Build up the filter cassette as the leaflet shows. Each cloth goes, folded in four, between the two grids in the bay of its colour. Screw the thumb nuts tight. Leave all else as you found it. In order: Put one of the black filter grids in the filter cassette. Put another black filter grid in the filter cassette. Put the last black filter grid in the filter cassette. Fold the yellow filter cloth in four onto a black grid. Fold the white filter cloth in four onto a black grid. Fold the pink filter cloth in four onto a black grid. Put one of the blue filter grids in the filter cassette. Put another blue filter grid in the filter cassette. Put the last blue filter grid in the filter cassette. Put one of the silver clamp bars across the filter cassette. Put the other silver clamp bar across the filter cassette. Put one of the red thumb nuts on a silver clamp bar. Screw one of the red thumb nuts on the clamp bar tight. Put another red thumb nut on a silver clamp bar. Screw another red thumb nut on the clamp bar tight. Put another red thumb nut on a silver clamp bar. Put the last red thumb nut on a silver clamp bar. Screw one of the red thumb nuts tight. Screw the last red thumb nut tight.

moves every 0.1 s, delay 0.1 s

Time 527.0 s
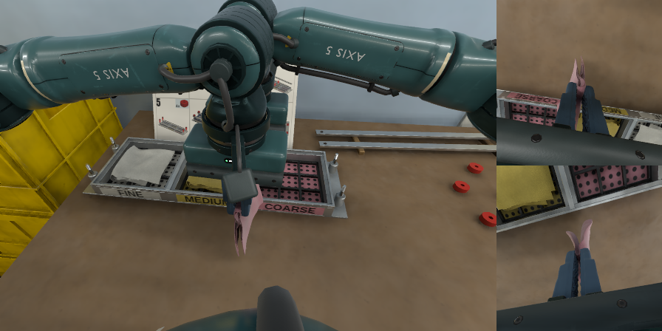C543 R503571333500600500599500484005e573527309 L499571309499600500401500516009e426529320 E506543

hold
hold
hold
hold
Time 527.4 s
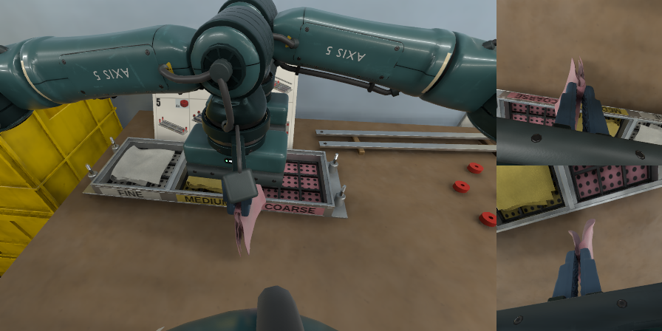C543 R503571333500600500599500484005e573527309 L499571309499600500401500516009e426529320 E506543

hold
hold
hold
hold
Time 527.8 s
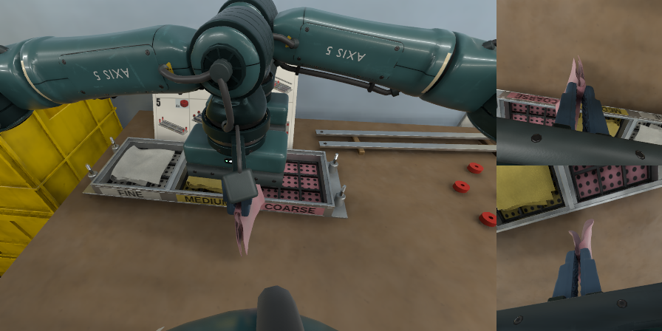C543 R503571333500600500599500484005e573527309 L499571309499600500401500516009e426529320 E506543

hold
hold
hold
hold
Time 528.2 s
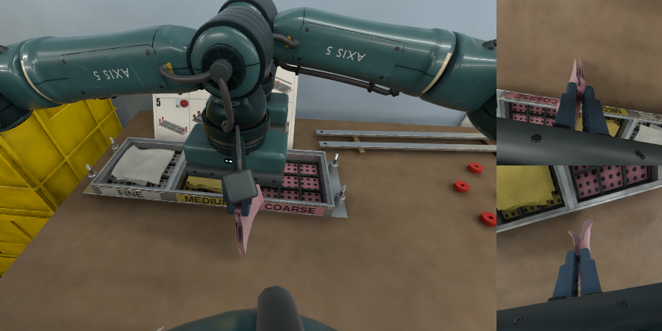C543 R503571333500600500599500484005e573527309 L499571309499600500401500516009e426529320 E506543

hold
hold
R500500502 L499500501
R499500504 L498499503501499501500
